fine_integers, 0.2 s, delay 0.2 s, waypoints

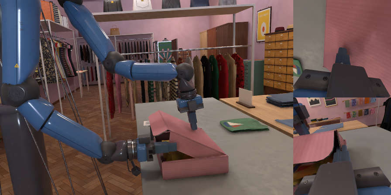R 448 -185 117, 100 1 0, 1 -100 2, 2. L 564 -36 129, 14 0 -99, -99 0 -14, 0. Base. Camera 325 -892 430, 6 98 -19, 99 -8 -7
44816,-18539,11728,22188,353,22083,226,56417,-3570,12924,-21446,21489,-1528,0,0,0,0

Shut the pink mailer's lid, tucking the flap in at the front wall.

44740,-18629,11772,22119,315,22179,12,56573,-3692,12310,-21401,21524,-1531,0,2,-29,0
